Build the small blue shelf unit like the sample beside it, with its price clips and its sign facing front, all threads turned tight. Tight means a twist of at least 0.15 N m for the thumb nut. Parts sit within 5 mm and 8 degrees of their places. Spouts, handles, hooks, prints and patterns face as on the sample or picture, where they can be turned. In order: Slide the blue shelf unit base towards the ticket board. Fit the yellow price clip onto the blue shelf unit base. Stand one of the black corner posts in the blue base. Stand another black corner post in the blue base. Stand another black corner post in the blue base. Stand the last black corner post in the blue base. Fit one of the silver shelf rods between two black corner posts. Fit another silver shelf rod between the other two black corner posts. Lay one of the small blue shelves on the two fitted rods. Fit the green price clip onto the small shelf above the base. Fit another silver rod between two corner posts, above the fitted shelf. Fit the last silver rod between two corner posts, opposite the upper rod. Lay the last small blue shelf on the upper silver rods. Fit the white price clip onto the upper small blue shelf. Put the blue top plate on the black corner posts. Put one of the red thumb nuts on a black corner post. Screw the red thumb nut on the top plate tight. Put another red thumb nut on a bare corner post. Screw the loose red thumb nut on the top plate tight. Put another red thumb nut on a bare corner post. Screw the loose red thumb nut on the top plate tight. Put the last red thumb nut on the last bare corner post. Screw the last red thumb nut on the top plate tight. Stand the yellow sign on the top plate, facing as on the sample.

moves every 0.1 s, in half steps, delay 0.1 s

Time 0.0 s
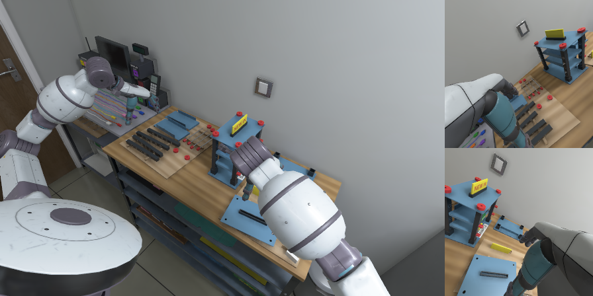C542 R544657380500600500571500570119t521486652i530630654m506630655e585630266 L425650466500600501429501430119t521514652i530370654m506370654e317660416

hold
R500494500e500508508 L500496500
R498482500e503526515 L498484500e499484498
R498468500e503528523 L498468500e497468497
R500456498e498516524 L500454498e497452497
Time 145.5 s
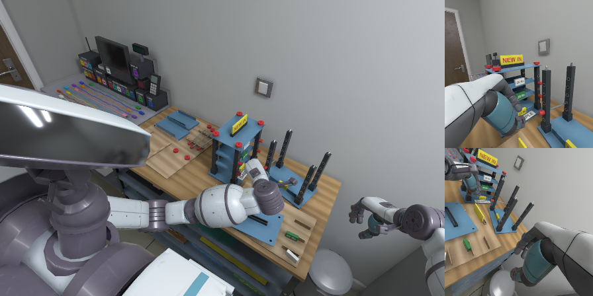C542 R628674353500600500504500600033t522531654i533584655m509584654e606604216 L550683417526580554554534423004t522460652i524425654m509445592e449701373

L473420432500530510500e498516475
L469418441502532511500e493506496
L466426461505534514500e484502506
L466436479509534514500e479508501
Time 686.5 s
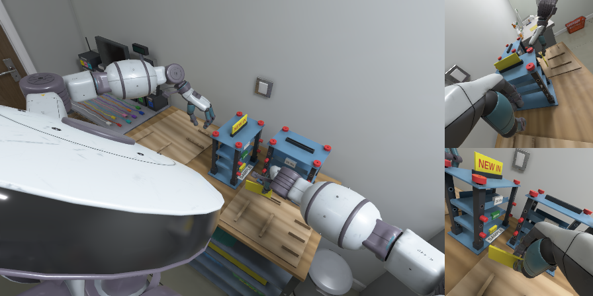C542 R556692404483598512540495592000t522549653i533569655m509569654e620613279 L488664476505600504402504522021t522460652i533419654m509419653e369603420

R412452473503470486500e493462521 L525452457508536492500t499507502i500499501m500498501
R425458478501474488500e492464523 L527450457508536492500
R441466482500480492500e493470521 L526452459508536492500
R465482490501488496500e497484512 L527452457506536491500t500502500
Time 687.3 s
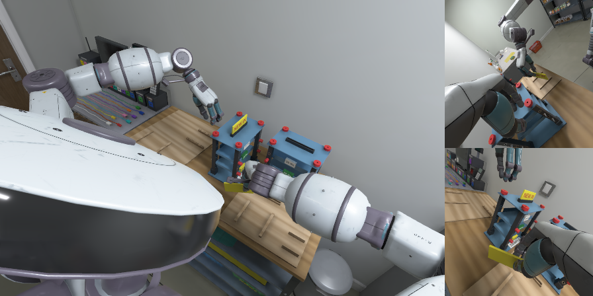C542 R537681397491599512516490598000t522549653i533569655m509569654e618603285 L499643458522597511428508568028t521466653i533418655m509418654e372600422

L517486445506536491500e513492507
L514502440506536491500e509494504
L513514437508536492500
L510526431508536492500
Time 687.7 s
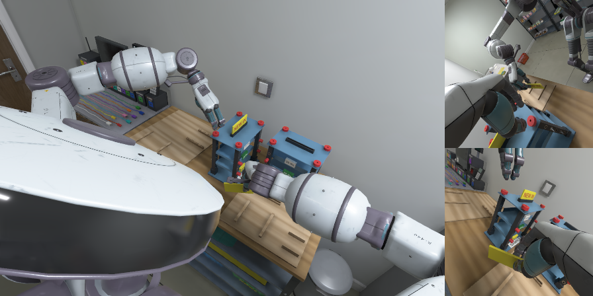C542 R536681397491599512516490598000t522549653i533569655m509569654e618603285 L503641445531594510449507586028t521466653i533418655m509418654e374599423

L508538426508534494500
L507538428508534492500
L507536428506536491500
L508538426506536491500
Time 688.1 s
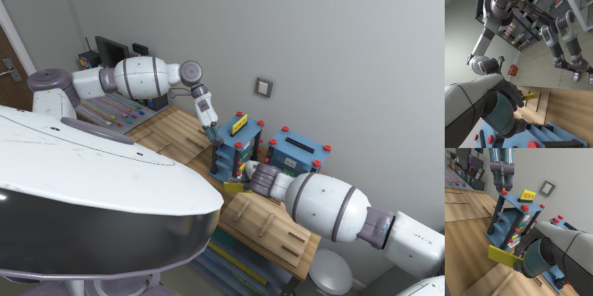C542 R536681397491599512516490598000t522549653i533569655m509569654e618603285 L505649430539592508473503596028t521466653i533418655m509418654e375601424

L509538426508536492500
L509538428508536492500e515500508
L511540429506536491500e518500510
L517550430506534491500e527504515
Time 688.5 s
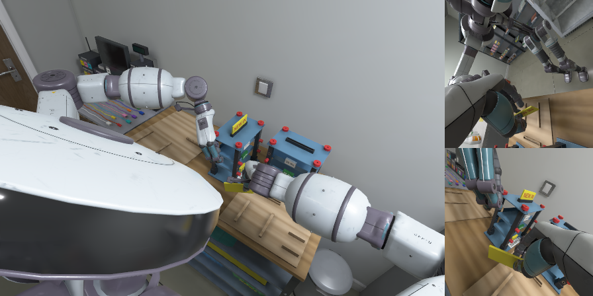C542 R537681397491599512516490598000t522549653i533569655m509569654e618603285 L508657414546589502500498600028t521466653i533418655m509418654e377602425

R500504500 L523564438508530494500
L530562460505520495500
L530558478500510498500
L518536492
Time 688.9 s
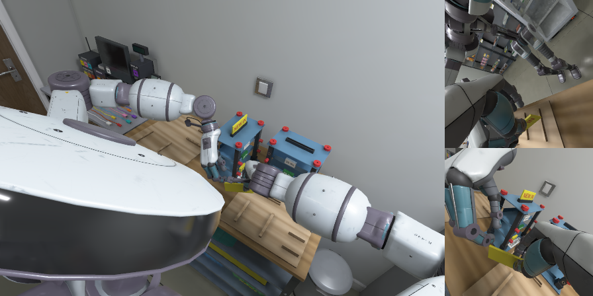C542 R537681397491599512516490598000t522549653i533569655m509569654e618603285 L513670402550587497518493598028t521466653i533418655m509418654e384604429

L504512499500500500500
hold
hold
hold
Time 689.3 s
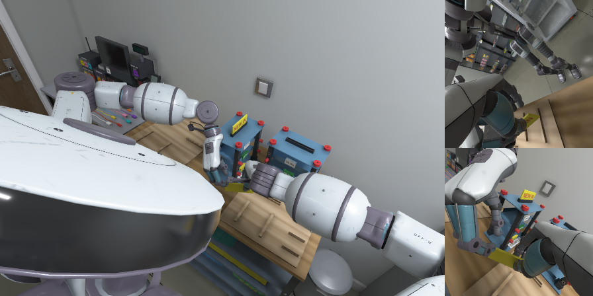C542 R536681397491599512516490598000t522549653i533569655m509569654e618603285 L515672402550586497518493598028t521466653i533418655m509418654e387606430

L502500500
hold
hold
hold
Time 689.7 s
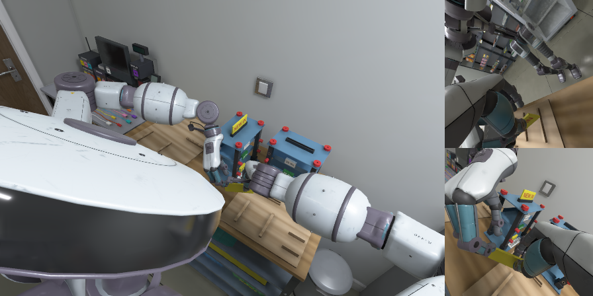C542 R537681397491599512516490598000t522549653i533569655m509569654e618603285 L515672402550586497518493598028t521466653i533418655m509418654e387606430

hold
hold
L508512500
L515524497
L517530498
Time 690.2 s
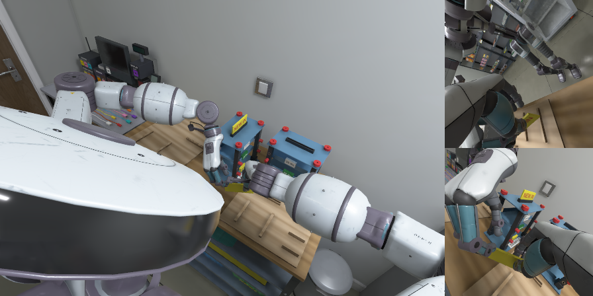C542 R536681397491599512516490598000t522549653i533569655m509569654e618603285 L515673402550586497518493598028t521466653i533418655m509418654e388606430

L515528497
L513524497
L511520498
L510518500e516498504
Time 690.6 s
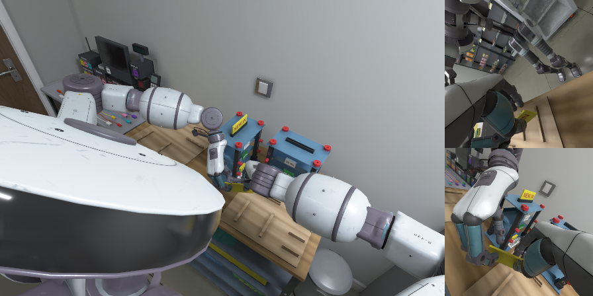C542 R537681397491599512516490598000t522549653i533569655m509569654e618603285 L519679401550587497518493598028t521466653i533418655m509418654e392608432

L510516500
L506508499
hold
L500500500
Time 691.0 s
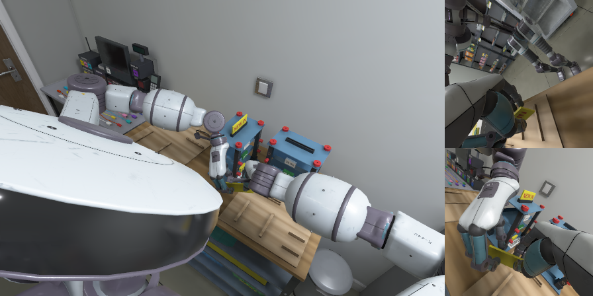C542 R537681397491599512516490598000t522549653i533569655m509569654e618603285 L521683401550587497518493598028t521466653i533418655m509418654e395608432

hold
Lt500498500i500502500m500501500
Lt500495500i500505500m500504500
Li500505500
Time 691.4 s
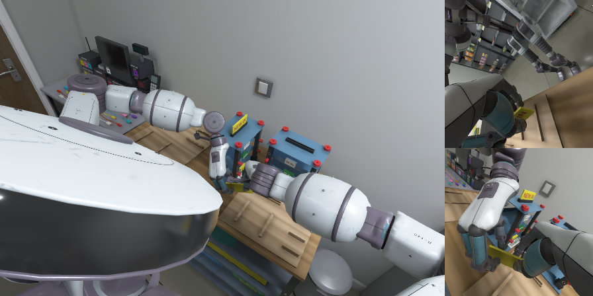C542 R536681397491599512516490598000t522549653i533569655m509569654e618603285 L521683401550586497518493598026t521465653i533419655m509418654e395608432

Lt500496500i500505500m500504500
Lt500496500i500505500m500504500
Lt500496500i500505500m500504500
Lt500496500i500506500m500504500
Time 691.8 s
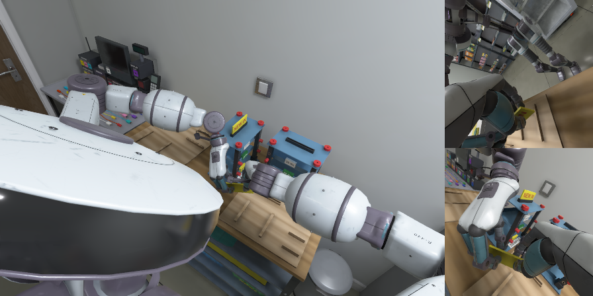C542 R537681397491599512516490598000t522549653i533569655m509569654e618603285 L521683401550586497518493598015t521460653i533426655m509424654e395608432

Lt500496500i500506500m500504500
Lt500496500i500506500m500504500
Lt500496500i500506499m500504500
Lt500496500i500501499m500504500
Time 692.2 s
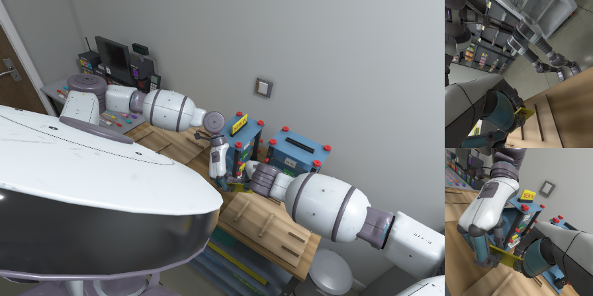C542 R537681397491599512516490598000t522549653i533569655m509569654e618603285 L521683401550586497518493598005t521456653i534432655m509428654e395608432

Lt500501500m500504500
Lm500505500
Lt500494498i499504499m500501499
Lt501484495i499507498m500504497
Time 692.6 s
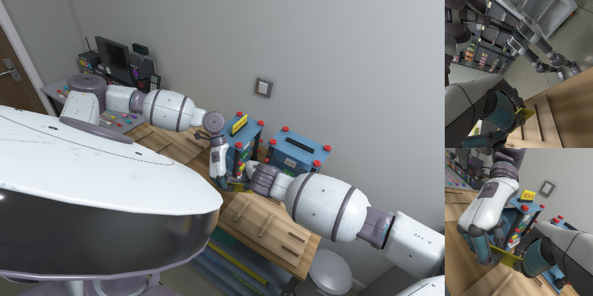C542 R537681397491599512516490598000t522549653i533570655m509569654e618603285 L521683401550586497518493598004t521457654i534432654m509432655e395608432

Lt502476491i498511496m499507495
Lt503475491i498512496m499510495
Lt503477491
hold
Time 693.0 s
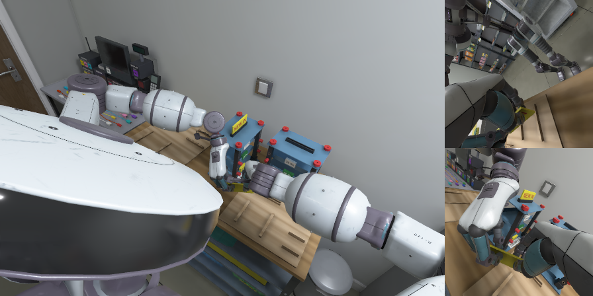C542 R536681397491599512516490598000t522549653i533569655m509569654e618603285 L521683401550586497518493598000t521453653i534433655m509432654e395608432

Li497512495
hold
Rt501517494i499491496m499492496
Rt500506498i500497499m500497499
Rt500499500i500501500m500501500
hold
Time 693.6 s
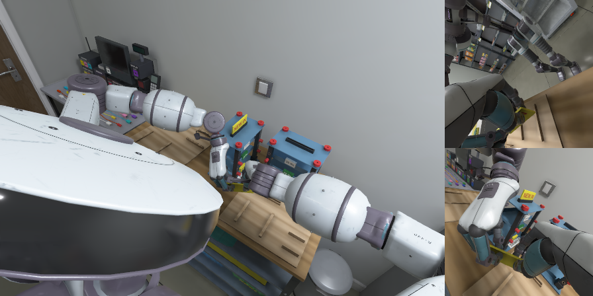C542 R537681397491599512516490598001t522548653i534569654m509569654e618603285 L521683401550587497518493598000t521453653i534433655m509432654e395608432

Ri499501500m500501500
Rt500500499i500501500m500501500
Rt500498500i500503500m500503500
Rt500493500i500507500m500507500
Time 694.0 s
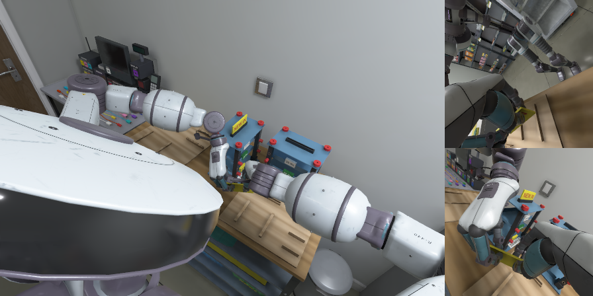C542 R536681397491599512516490598004t522546653i533571655m509570654e618603285 L521683401550586497518493598000t521453653i534433655m509432654e395608432

Rt500491500m500507500
Rt500494500i500504500
hold
hold
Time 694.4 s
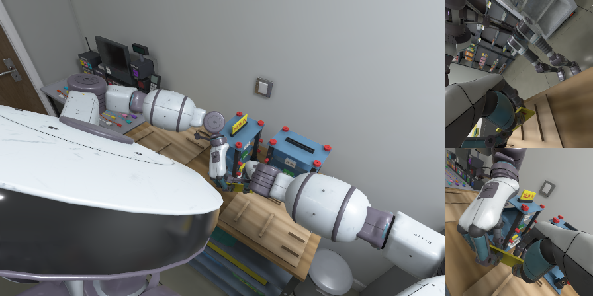C542 R537681397491599512516490598019t522538653i534578655m509577654e618603285 L521683401550586497518493598000t521453653i534433655m509432654e395608432

R500496500
R500480498
R503464495t500501500
R504452493
